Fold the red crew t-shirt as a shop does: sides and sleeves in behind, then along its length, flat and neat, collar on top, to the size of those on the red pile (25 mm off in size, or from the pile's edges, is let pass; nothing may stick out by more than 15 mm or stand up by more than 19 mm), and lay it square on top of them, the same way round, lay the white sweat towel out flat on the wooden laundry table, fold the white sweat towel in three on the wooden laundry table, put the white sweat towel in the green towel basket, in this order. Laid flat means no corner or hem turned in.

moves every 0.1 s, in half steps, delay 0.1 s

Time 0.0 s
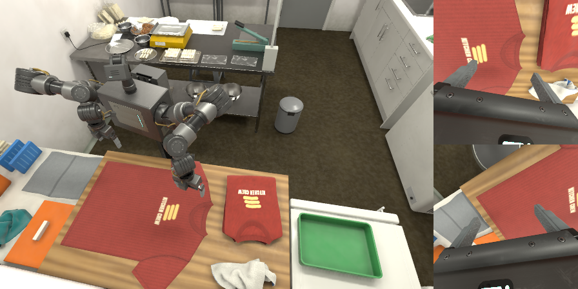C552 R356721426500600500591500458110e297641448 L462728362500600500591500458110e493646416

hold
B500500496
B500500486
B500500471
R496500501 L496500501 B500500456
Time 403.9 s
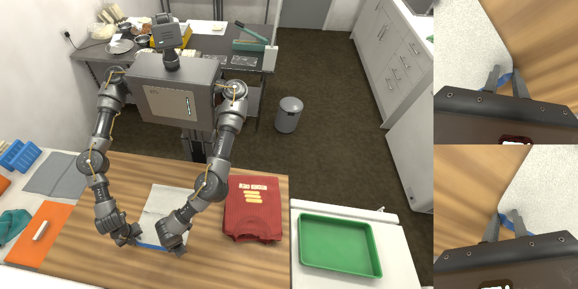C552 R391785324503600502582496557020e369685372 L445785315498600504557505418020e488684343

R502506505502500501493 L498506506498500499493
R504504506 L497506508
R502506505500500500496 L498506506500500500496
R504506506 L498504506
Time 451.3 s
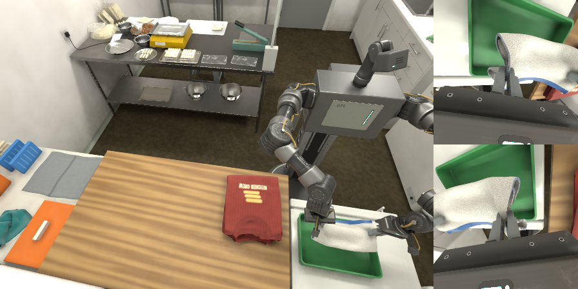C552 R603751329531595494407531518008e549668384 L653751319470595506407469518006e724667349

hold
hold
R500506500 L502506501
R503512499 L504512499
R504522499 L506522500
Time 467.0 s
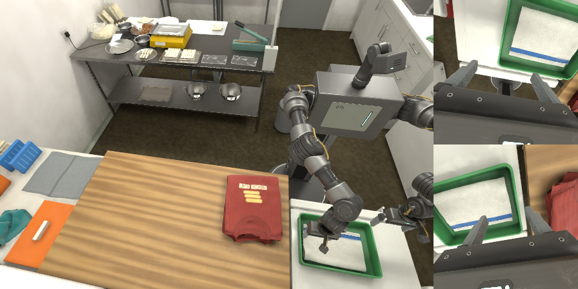C552 R596754318500600499402500519076e576670375 L667741323500600500402500520108e719653353

R498454548503500499511e456442529
R498458548503500499500e461454524
R496466545503500499506e463460525
R498474540
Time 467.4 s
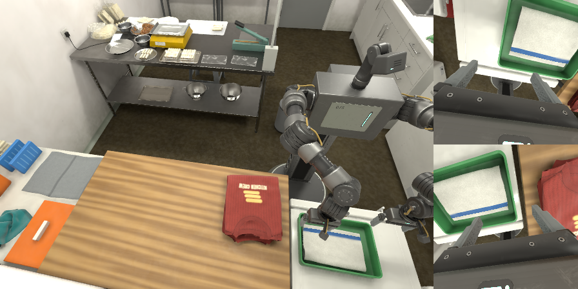C552 R595744327500600500402500519101e567659380 L667741323500600500402500520108e719654354

R499480533500500500503
R499484525 L500500500
R500488519
hold
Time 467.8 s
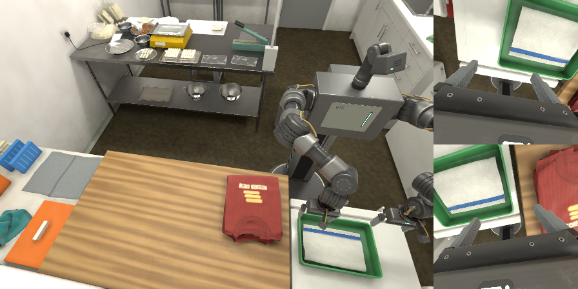C552 R595740334500600499402500519110e561654384 L667741323500600500402500520108e719654354

hold
hold
hold
R499500502
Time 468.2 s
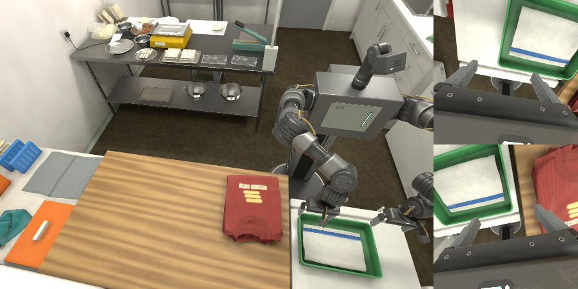C552 R594739335500600500402500519110e560654384 L667741323500600500402500520108e719654354

hold
hold
hold
hold
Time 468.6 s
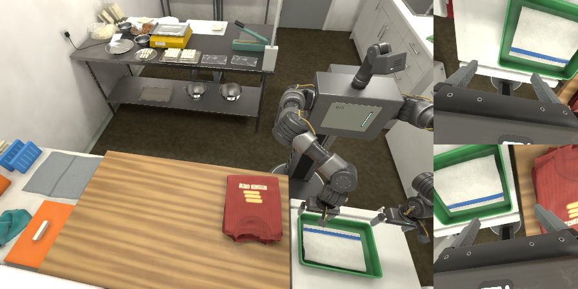C552 R594739335500600500402500519110e560654384 L667741323500600500402500520108e719654354

hold
hold
hold
hold
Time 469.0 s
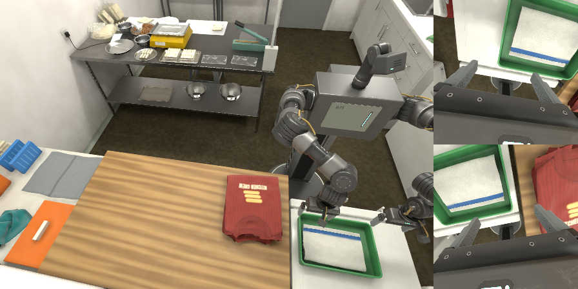C552 R594739335500600500402500519110e560654384 L667741323500600500402500520108e719654354

hold
hold
hold
hold
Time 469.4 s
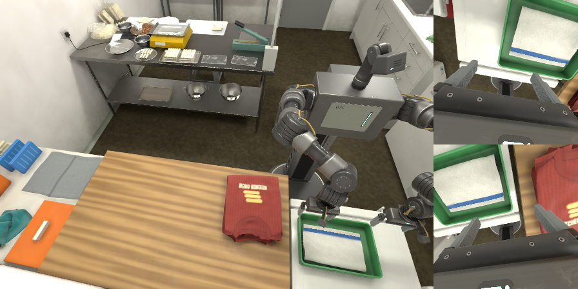C552 R594739335500600500402500519110e560654384 L667741323500600500402500520108e719654354

done
